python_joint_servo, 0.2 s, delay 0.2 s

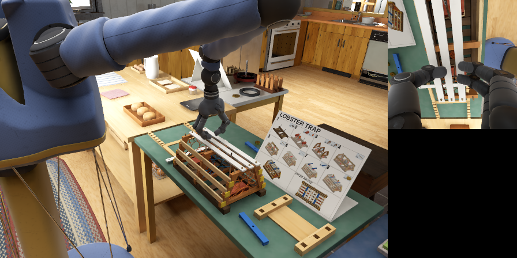R joints 111 31 -123 128 -64 -2 1, 605 -137 982, 6 -1 -100, -100 -1 -6, 20, tips 0 -23 159, 15 20 160, -15 20 160. Torso joints 774. Camera 95 -1127 1575, 35 82 -45, 92 -39 1
arm.servo_j([1.946, 0.538, -2.145, 2.228, -1.110, -0.033, 0.022])
arm.gripper.move(0.020)
arm.move_thumb(0.000, -0.023, 0.159)
arm.move_index(0.015, 0.020, 0.160)
arm.move_middle(-0.015, 0.020, 0.160)
torso.move(0.774)

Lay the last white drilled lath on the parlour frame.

arm.servo_j([1.903, 0.413, -2.065, 2.085, -1.151, 0.071, 0.563])
arm.move_thumb(0.000, -0.022, 0.159)
arm.move_index(0.015, 0.021, 0.160)
torso.move(0.775)
